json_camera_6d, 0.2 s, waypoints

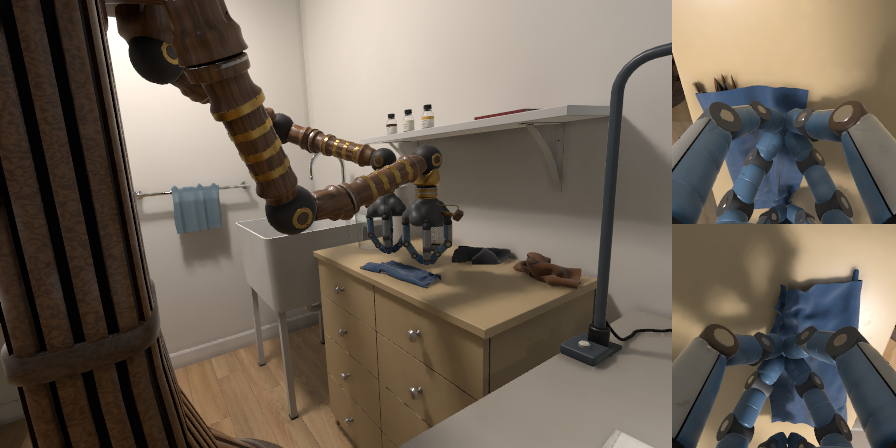R 262 101 977, 6 97 22, -97 1 24, 6, tips 0 -14 176, 12 0 175, 0 12 175, -11 0 175. L 175 79 1108, 9 99 14, 24 -15 96, 8, tips 0 15 177, 14 0 177, 0 -13 177, -14 0 176. Base. Camera 494, -7 -98 -18
{"right": {"position": [0.262, 0.101, 0.977], "rotation": [-0.235, 0.227, -0.945, -0.970, 0.007, 0.243], "gripper": 0.006, "thumb": [0.000, -0.014, 0.176], "index": [0.012, 0.000, 0.175], "middle": [0.000, 0.012, 0.175], "ring": [-0.011, 0.000, 0.175]}, "left": {"position": [0.175, 0.079, 1.108], "rotation": [-0.968, 0.050, 0.246, 0.235, -0.155, 0.959], "gripper": 0.008, "thumb": [0.000, 0.015, 0.177], "index": [0.014, 0.000, 0.177], "middle": [0.000, -0.013, 0.177], "ring": [-0.014, 0.000, 0.176]}, "base": [0.000, 0.000, 0.000]}

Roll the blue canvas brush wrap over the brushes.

{"right": {"position": [0.267, 0.110, 0.983], "rotation": [-0.254, 0.197, -0.947, -0.965, 0.021, 0.263], "gripper": 0.009, "thumb": [0.000, -0.018, 0.178], "index": [0.017, 0.000, 0.178], "middle": [0.000, 0.017, 0.178], "ring": [-0.016, 0.000, 0.178]}, "left": {"position": [0.185, 0.087, 1.115], "rotation": [-0.963, 0.027, 0.268, 0.258, -0.183, 0.948], "gripper": 0.015, "thumb": [0.000, 0.018, 0.179], "index": [0.018, 0.000, 0.179], "middle": [0.000, -0.018, 0.179], "ring": [-0.018, 0.000, 0.179]}, "base": [0.001, 0.000, 0.000]}
